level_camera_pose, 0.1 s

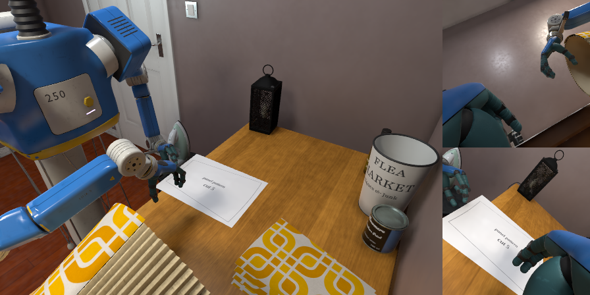R -173 580 623, 1 100 2, 65 -2 76, 73, tips 15 3 125, 21 91 126, 4 91 125. L -207 716 917, 46 47 -76, -40 87 29, 18, tips 15 -24 124, 15 -69 125, 6 -43 74. Base. Camera 1480, -1 56 83, 100 1 0
R457645406501600502565498576073t500500500i500500500m500500500 L448679479546547424460587529018t500500500i500500500m500500500 B500500500

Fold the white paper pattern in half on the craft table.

L451679477547547425459586529014t500497500i500503500m500500501
